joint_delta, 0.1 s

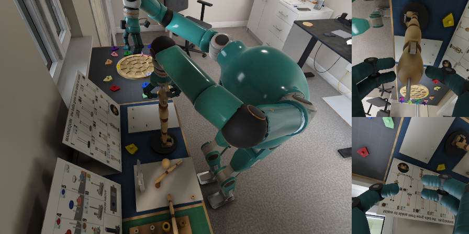R joints 97 82 -32 98 103 -114 -61, 484 -313 353, 15 11 -98, -29 96 6, 32, tips 0 -25 129, 12 24 131, -12 23 130. L joints 132 48 -76 96 122 -81 -109, 427 -37 313, -8 -26 -96, 99 -13 -5, 42, tips 0 30 129, 12 -29 131, -12 -29 130. Torso joints 411. Base. Camera 606 513 822, -27 -62 -73, -93 35 4

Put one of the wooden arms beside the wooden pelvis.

R501499499500500500501499t500500500i500500500m500500500 L475550509531495491478501i500500500m500500500 B500500500
